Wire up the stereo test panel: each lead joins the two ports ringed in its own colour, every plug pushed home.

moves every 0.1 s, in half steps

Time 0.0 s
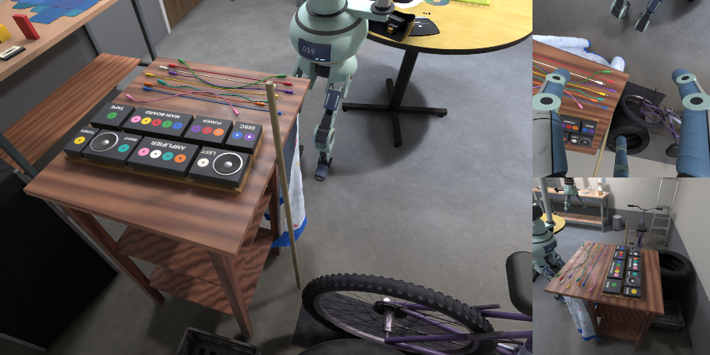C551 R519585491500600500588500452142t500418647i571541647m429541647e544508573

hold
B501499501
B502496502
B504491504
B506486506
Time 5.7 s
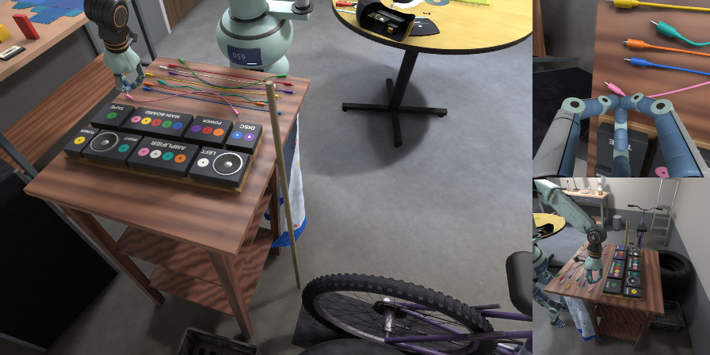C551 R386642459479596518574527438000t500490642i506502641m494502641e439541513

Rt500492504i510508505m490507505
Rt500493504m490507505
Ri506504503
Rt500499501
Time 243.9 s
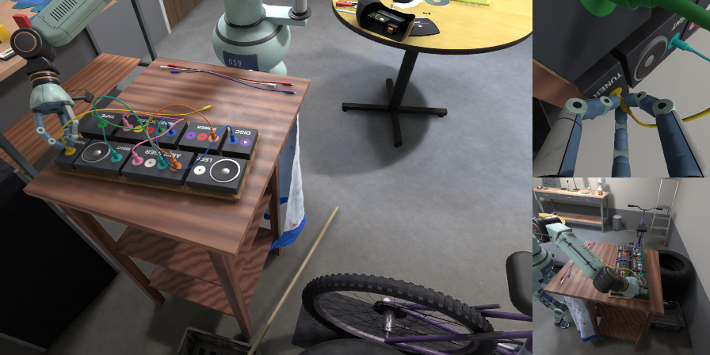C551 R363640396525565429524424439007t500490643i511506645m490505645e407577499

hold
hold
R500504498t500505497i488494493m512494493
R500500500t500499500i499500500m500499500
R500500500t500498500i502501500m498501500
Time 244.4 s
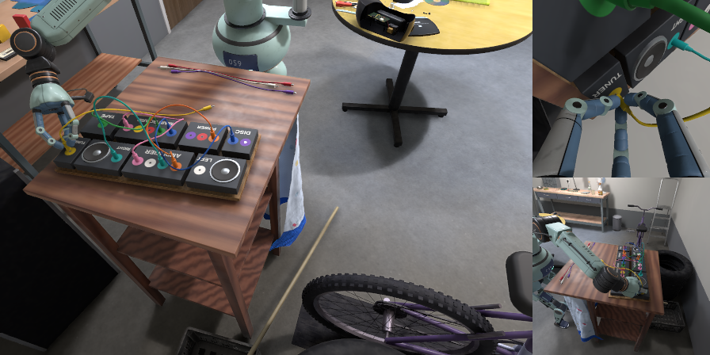C551 R363640396525565429524424439009t500489643i512507646m489506646e408576499

R500500498502500500500t500497500i502501500m498501500
R500498498510506501500
R502498496518514503500
R504496496522516505500t500501500
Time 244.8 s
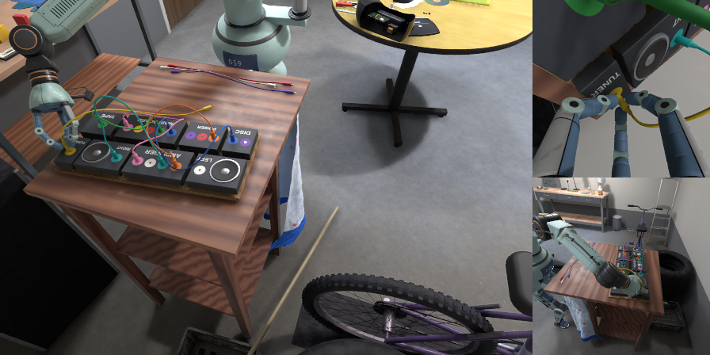C551 R363640396521570432522429433013t500487643i514508646m488507645e409575498

R504496496524516505500
R502494494524516505500t500498501i502502500m497502500
R502496496524516503500t500497502
R504496496524516503500t500497502
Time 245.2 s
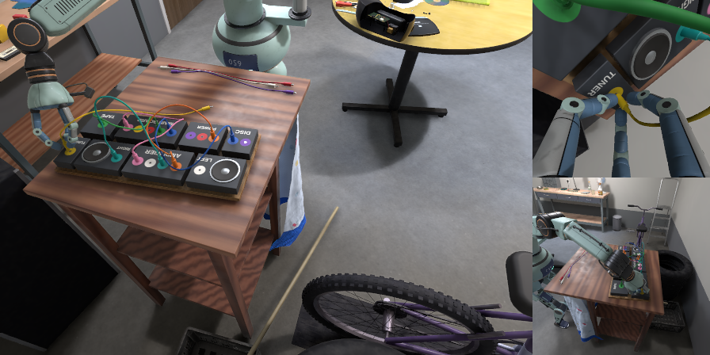C551 R363639396510583446513445418017t500485644i515509646m485508645e413575495

R502496496522514505500t500497502i502501501m498502501
R502498496514510503500t500497502
Rt500497501i502501501
hold
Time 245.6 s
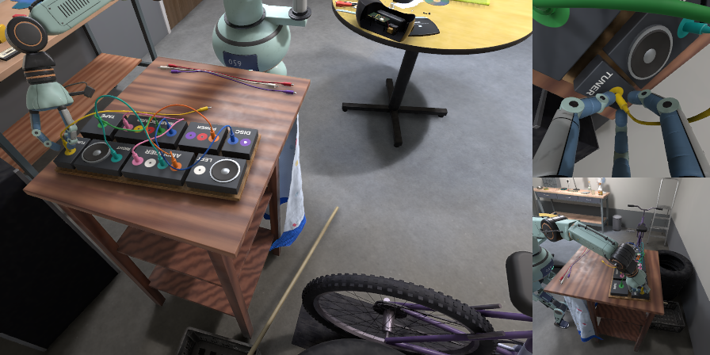C551 R363639395506588452509452413021t500482646i517510647m484509646e414579492

Rt500498500m499500500
hold
Rt500504500i496497500m504498500
R502498502498500502500m504498501
R504496502t500504500i495497499m504498500
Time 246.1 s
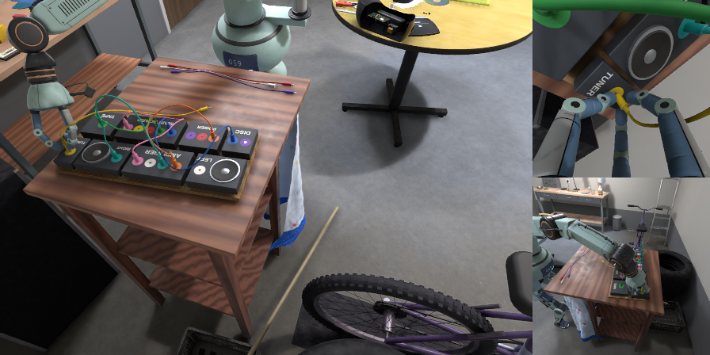C551 R364639395505587452509451413016t500484646i514508647m486508647e415577493

Rt500504501i495497500m504497500
R500500502t500504501i495498500m505497500
Rt500505500i496498500
R500500504t500505498i494497497m506497497
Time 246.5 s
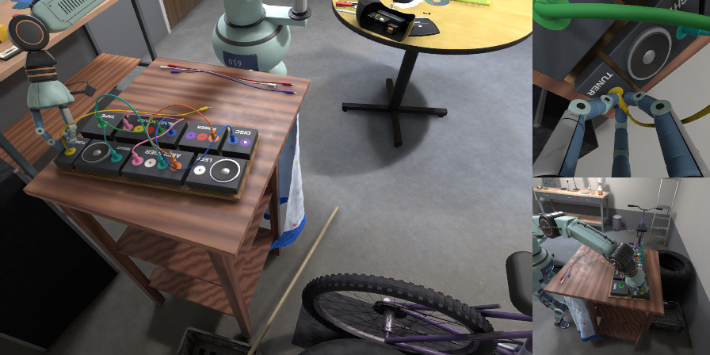C551 R364638396505587452510451413009t500488648i511506648m489507648e415575493

R500504502t500512494i484491491m515491491
R500506502t500518490i477487484m523487484
R500506500t500519489i475486483m524486483
Ri476486483
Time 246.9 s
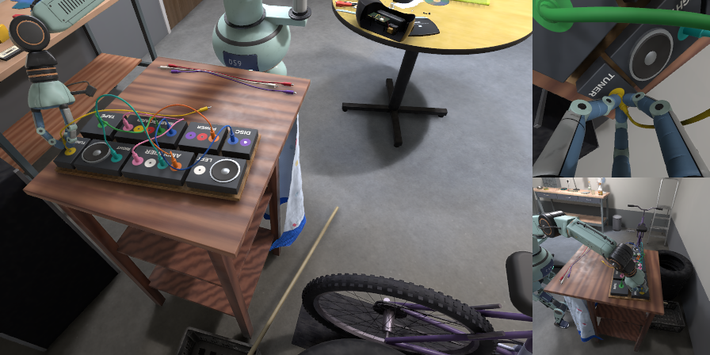C551 R364639396505587451510451413005t500491646i509505647m490506647e415574493

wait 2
R500510500
R500514500
R500518498
R500522498
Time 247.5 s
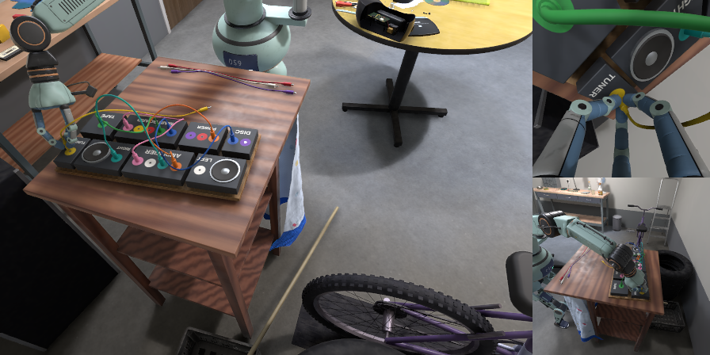C551 R364639396505587451510451413005t500492645i509506647m490507647e415574493

R500522498
hold
hold
R500522498504500498500
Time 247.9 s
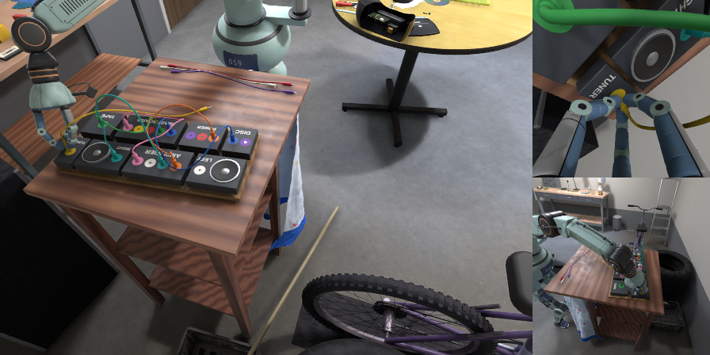C551 R364640396505587451510451414005t500492645i509506647m490507647e415574493

R500524498
R500524498
hold
hold
R500524498504500498500t500519488i471482477m528482477
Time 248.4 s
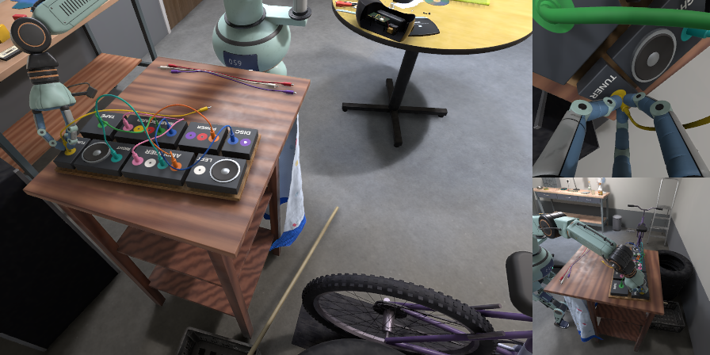C551 R363640396505587451510451413005t500493645i509506647m490508647e415576493

R500526498t500520487i470482476m530481476
Rt500520487i470482475
R502526498
hold
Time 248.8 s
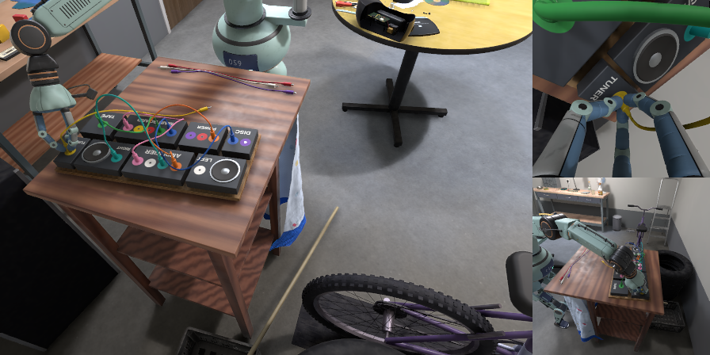C551 R363641396505588452509452413004t500494644i509507647m490508647e415577493

hold
R500510500t500517489i473483478m527482478
R500502500t500506496i485490489m515489489
R500502500t500493501i501499498m500498498
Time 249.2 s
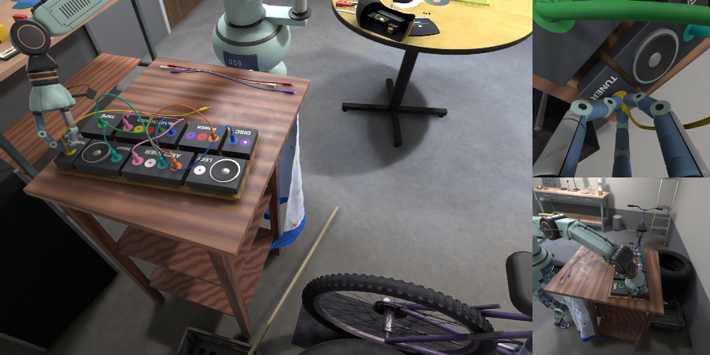C551 R363641396506588453509452413005t500493644i510506647m490508647e415577493

R500498502t500489502i506503500m494501500
R504474508t500488502i507503500m493502500
R507446512t500493502i506503500m494501500
R511422515t500498501m498501500
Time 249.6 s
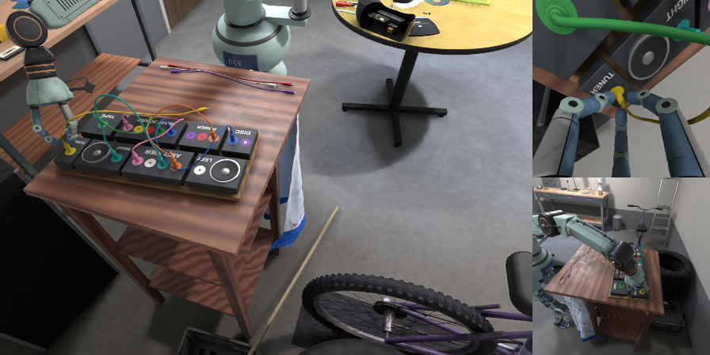C551 R364635397506588453509452413022t500481647i516509646m484509647e416572494

R513414515t500501500
R515420515i500500501m501500500
R515440511i499500501
R510468507502500500500i498499500
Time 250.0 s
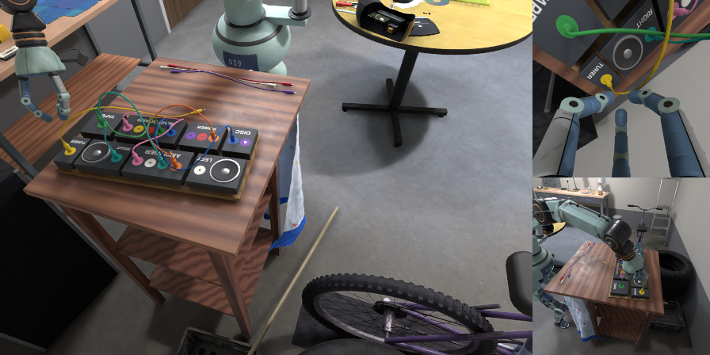C551 R367618400506588453509452413022t500481647i517510647m484509647e419561497

hold
hold
hold
R500500500
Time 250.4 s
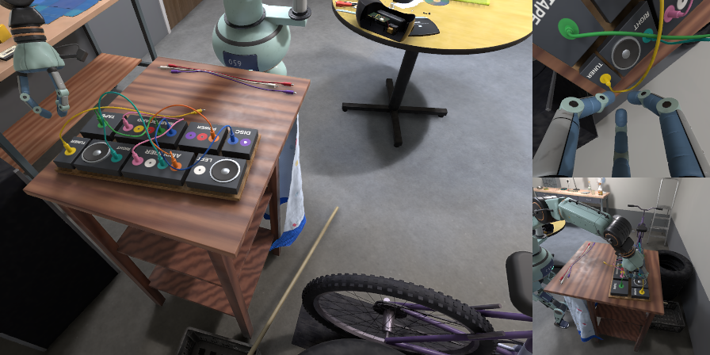C551 R368617401506588453509453412021t500482647i516509647m484509647e419560497

R508488506504508496500
R519468515512520493500
R541454525521532489500
R562454530527542488500
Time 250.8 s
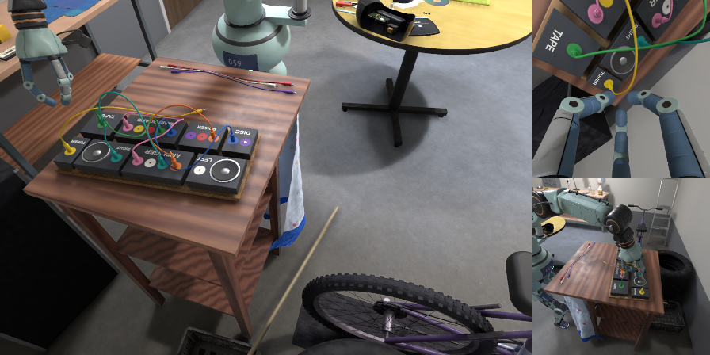C551 R374610405504593462490463408021t500482647i516509647m484509647e423556498

R580468537529542486500
R590484544525538485500
R591500550523534489500
R593510552521532489500
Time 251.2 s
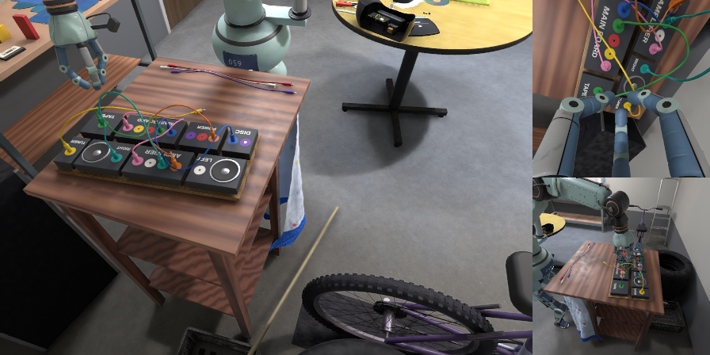C551 R393608415504598478461482410021t500482647i516509647m484509647e434542502

R591520550519530489500
R589526548519528489500
R585532547519526489500
R583538547521526489500
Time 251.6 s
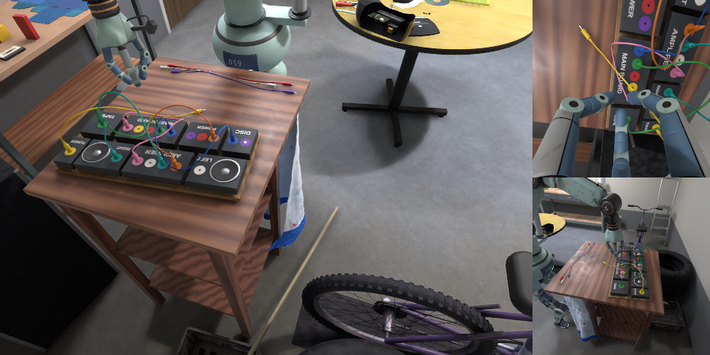C551 R413614426508599490441497419021t500482647i516509647m484509647e444532507

R582546543521528489500
R580552541519528489500
R572560538519530489500
R564566536521530489500
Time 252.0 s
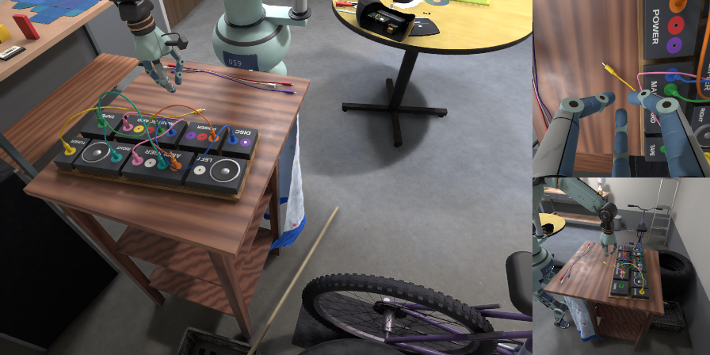C551 R430627435515599502425513435021t500482647i516509647m484509647e449529508

R552570529519530489500
R539570520517528489500
R523564511515524491500
R510552505512518495500
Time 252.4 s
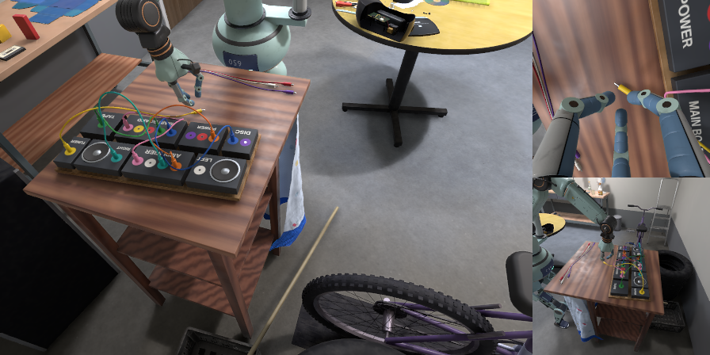C551 R438641439523597511415525454021t500482647i516509647m484509647e449534503

R504534502508512496500
hold
hold
hold
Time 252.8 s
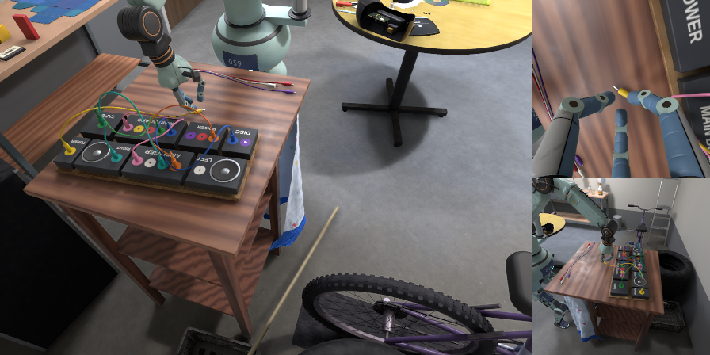C551 R438644439525596512414527457021t500482647i516509647m484509647e448536501

hold
R494510496500494500500
R491520491500490498500
R493524492500490498500
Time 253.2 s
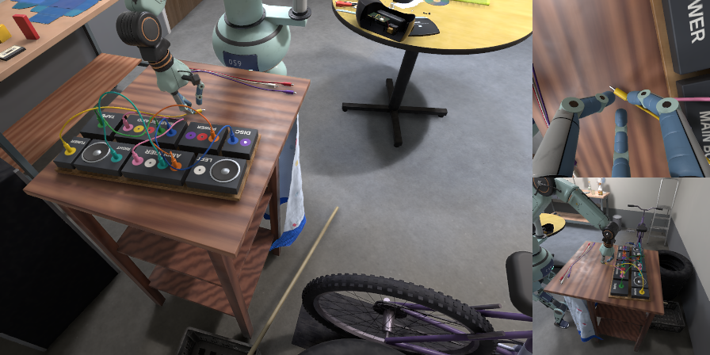C551 R437647438525596513416528453021t500482647i516509647m484509647e447539499

R496522496500494500500
R500520498
R500520500
R502514502
